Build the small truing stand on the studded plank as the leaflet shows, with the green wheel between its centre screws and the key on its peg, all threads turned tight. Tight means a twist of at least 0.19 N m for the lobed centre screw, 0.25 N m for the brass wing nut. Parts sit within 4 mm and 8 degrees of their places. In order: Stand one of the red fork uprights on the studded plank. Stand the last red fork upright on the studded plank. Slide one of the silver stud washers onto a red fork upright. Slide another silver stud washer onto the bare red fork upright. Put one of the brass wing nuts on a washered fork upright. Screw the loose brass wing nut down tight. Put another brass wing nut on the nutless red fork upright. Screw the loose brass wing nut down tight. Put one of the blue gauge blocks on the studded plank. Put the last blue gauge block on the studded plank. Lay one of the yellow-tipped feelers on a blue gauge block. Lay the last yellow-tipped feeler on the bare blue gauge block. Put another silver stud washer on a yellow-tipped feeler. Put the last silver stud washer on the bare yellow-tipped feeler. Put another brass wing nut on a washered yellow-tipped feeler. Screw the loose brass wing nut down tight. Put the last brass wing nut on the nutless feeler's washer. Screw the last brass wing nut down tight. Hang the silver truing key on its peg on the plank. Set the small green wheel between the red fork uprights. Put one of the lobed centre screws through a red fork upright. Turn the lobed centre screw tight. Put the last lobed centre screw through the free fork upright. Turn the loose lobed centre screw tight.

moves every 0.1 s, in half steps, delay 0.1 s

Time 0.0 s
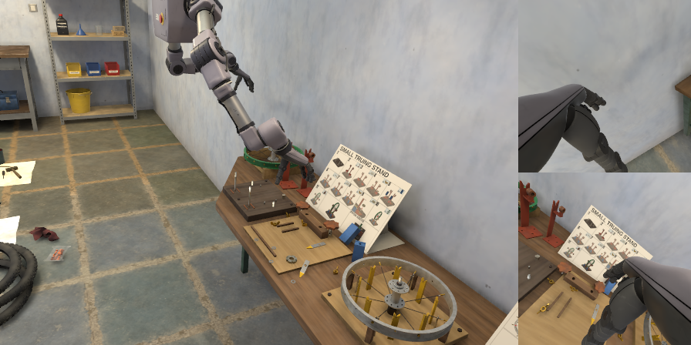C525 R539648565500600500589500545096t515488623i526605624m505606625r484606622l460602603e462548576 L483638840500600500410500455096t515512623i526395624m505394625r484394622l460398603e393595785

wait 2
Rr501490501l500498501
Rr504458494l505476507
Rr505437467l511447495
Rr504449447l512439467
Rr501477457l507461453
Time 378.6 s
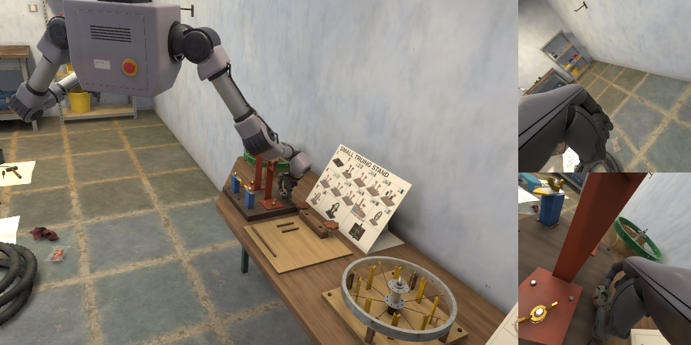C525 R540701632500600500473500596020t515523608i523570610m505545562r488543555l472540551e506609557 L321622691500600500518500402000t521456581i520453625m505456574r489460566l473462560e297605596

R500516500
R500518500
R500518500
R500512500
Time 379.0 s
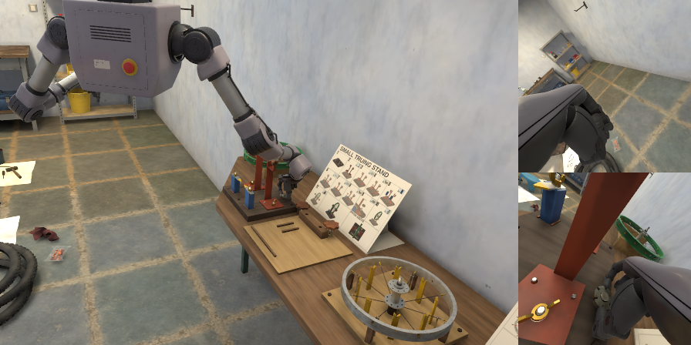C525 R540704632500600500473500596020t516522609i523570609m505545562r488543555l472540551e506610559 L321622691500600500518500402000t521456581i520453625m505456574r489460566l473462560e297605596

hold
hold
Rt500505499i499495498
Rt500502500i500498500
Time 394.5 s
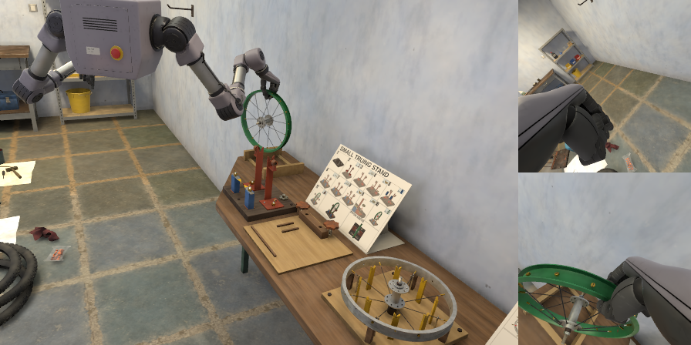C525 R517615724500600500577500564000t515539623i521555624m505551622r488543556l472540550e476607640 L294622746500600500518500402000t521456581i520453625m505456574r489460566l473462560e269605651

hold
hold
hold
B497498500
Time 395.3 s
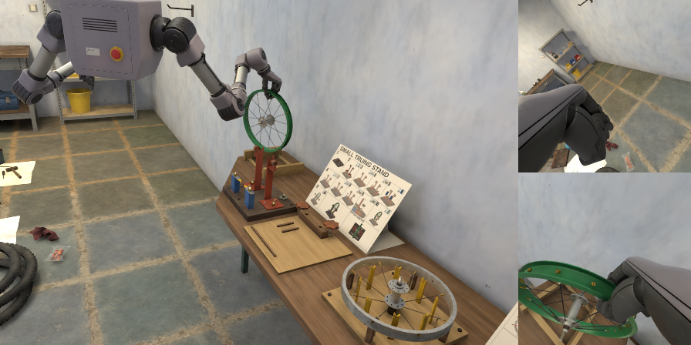C525 R520614717500600501577499564000t516539623i521555624m505550621r488543556l472540550e479607633 L296622739500600500518500402000t521456581i520453625m505456574r489460566l473462560e272605643

B451473500
B445470500
B440467500
B439467500
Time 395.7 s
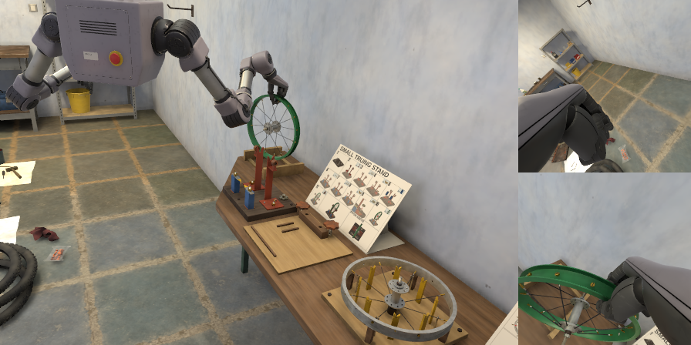C525 R526614696500600500577500564000t515539623i521555624m505550621r488543556l472540550e484607616 L302622718500600500518500402000t521456581i520453625m505456574r489460566l473462560e277605627

B440468501
B441468501
B447471500
B453474500
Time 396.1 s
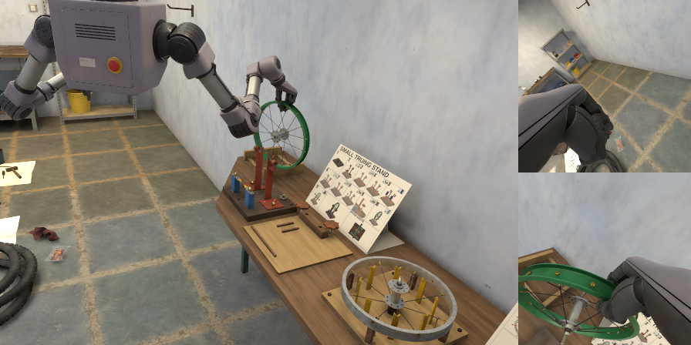C525 R535615667500600500577500564000t515539623i521555624m505550621r488543556l472540550e494607583 L311622688500600500518500402000t521456581i520453625m505456574r489460566l473462560e287605593

B460478500
B470483500
B480489500
B491495500
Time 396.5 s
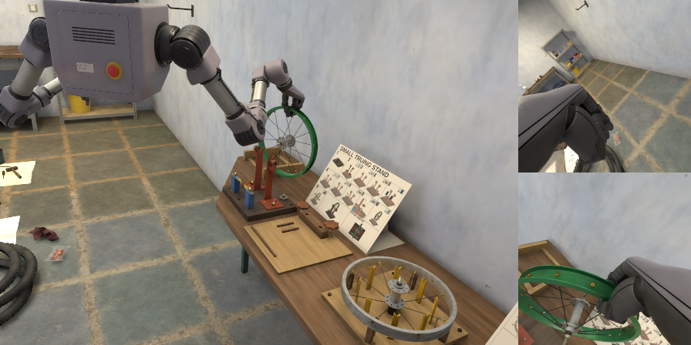C525 R540615652500600500577500564000t515539623i521556624m505550621r488543556l472540550e499607569 L316622673500600500518500402000t521456581i520453625m505456574r489460566l473462560e291605579

hold
hold
hold
Rt500507498
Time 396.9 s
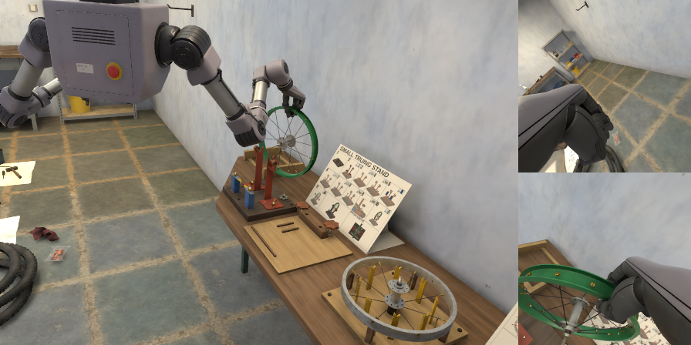C525 R540614652500600500577499564000t515539623i521556624m505550621r488543556l472540550e499607568 L316622674500600500518500402000t521456581i520453625m505456574r489460566l473462560e292605578

hold
hold
R501494502
R501492502500498500500
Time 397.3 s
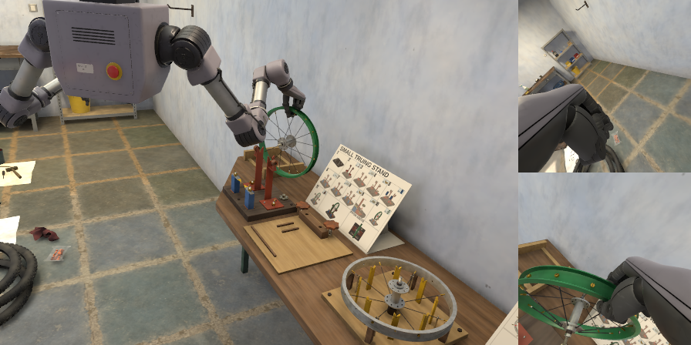C525 R540614652500600500577500564000t514538623i521556624m505550621r488543556l472540550e499607568 L316622673500600500518500402000t521456581i520453625m505456574r489460566l473462560e292605578

R502488504500496500500
R503484503500492500500
R504476505500488500500
R505468506500486500500
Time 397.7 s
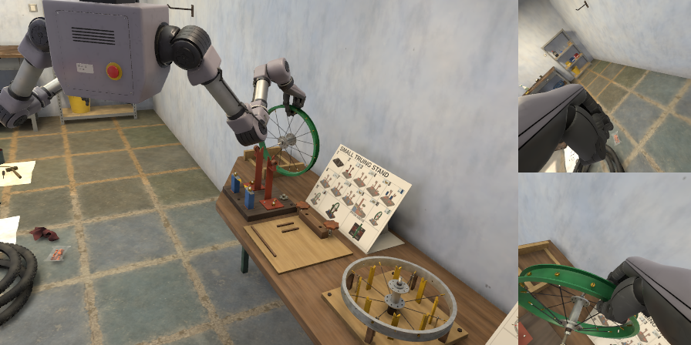C525 R540612652500600500574500568000t514538623i521555624m505550621r488543556l472540550e501605568 L316622673500600500518500402000t521456581i520453625m505456574r489460566l473462560e292605578

R507460510501480502500
R510454513499476503500
R516446515498470501500
R519444518498466501500
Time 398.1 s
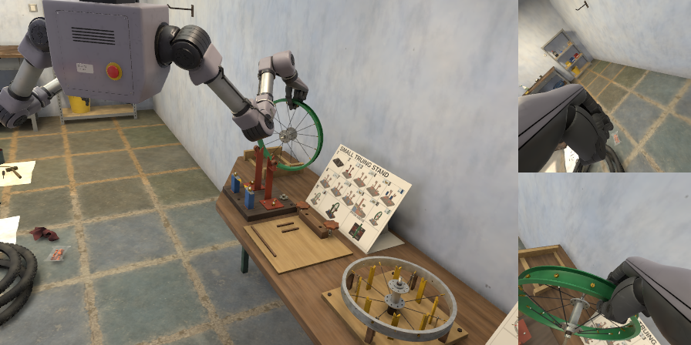C525 R541605654500600499564501577000t514538623i521555624m505550621r488543556l472540550e505602569 L316622673500600500518500402000t521456581i520453625m505456574r489460566l473462560e292605578

R524444518498462501500
R528450518498460501500
R532458518498458501500
R534468517498456501500
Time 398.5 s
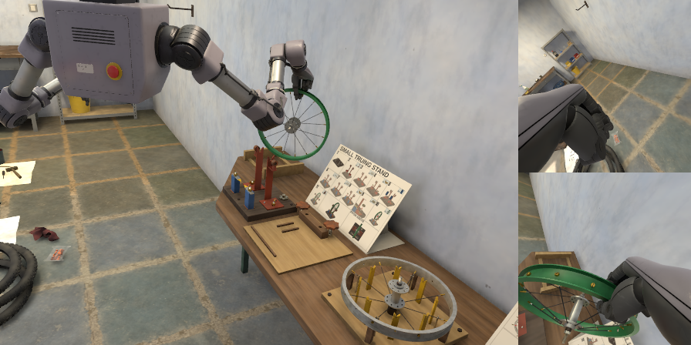C525 R546595658500600497541503591000t514538623i521555624m505550621r488543556l472540550e513593573 L316622673500600500518500402000t521456581i520453625m505456574r489460566l473462560e292605578

R534484513498456501500
R530500508498458501500
R525514502498458501500
R522526499498460501500
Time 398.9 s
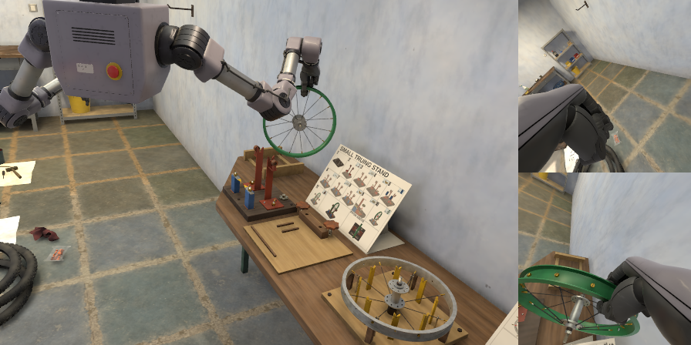C525 R553594660500600495507505600000t514538623i521556624m505550621r488543556l472540550e519583576 L316622673500600500518500402000t521456581i520453625m505456574r489460566l473462560e292605578

R515534495497462499500
R509540491497464499500
R504540489500468500500t502508498i500495499
R501536488500474500500
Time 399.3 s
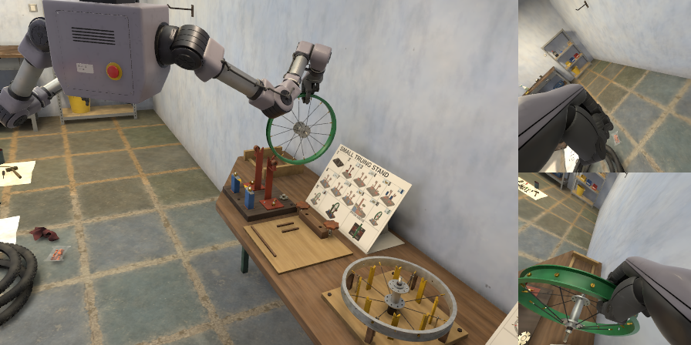C525 R556602658502600494483507598000t514538623i521556624m505550621r488543556l472540550e520582576 L316622673500600500518500402000t521456581i520453625m505456574r489460566l473462560e292605578

R497532488500478500500
R494526492498484501500
R497518493497488499500
R496510495499492498500t502506498m500499500
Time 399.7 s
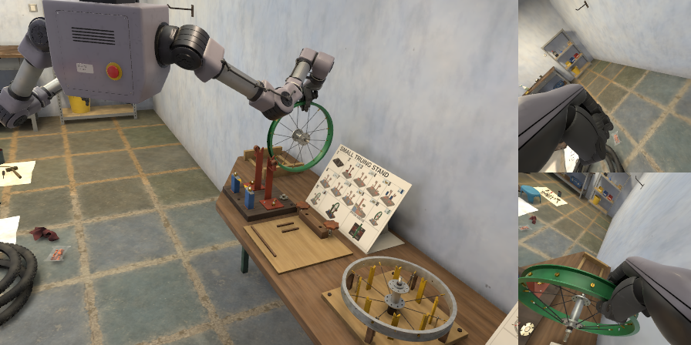C525 R555609656503600493469507595000t515538623i521557625m505550621r488543556l472540550e520583574 L316622673500600500518500402000t521456581i520453625m505456574r489460566l473462560e292605578

R498506496500494500500
R499502498
Rt501506498i500495498m500499500
hold
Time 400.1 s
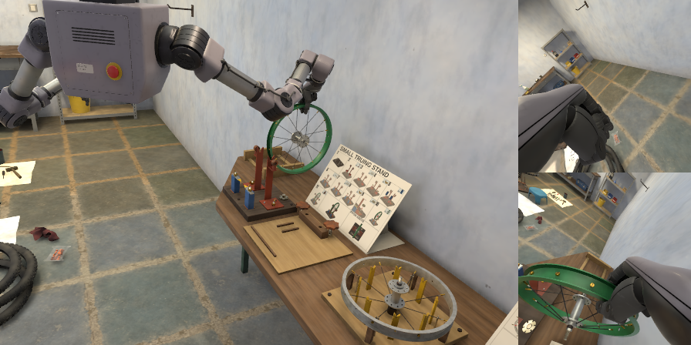C525 R555610656504600493466507594001t515538623i521557625m505550622r488543556l472540550e520584574 L316622673500600500518500402000t521456581i520453625m505456574r489460566l473462560e292605578

hold
Rt500507498i500494498m500498499
Rt500508497
R501496502m500497498
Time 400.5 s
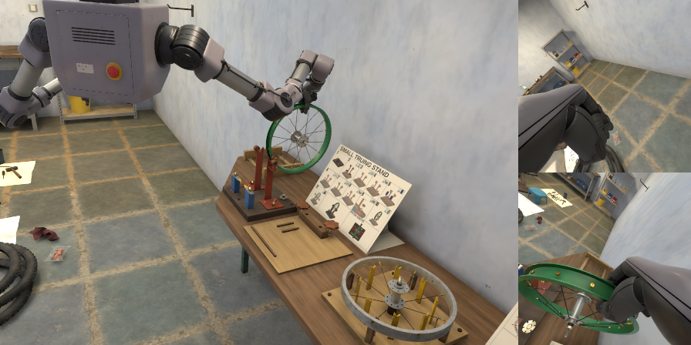C525 R554610656504600493466508594000t515538623i521556625m505550622r488543556l472540550e520584574 L316622673500600500518500402000t521456581i520453625m505456574r489460566l473462560e292605578

R502496504t501508498
hold
hold
R500496500
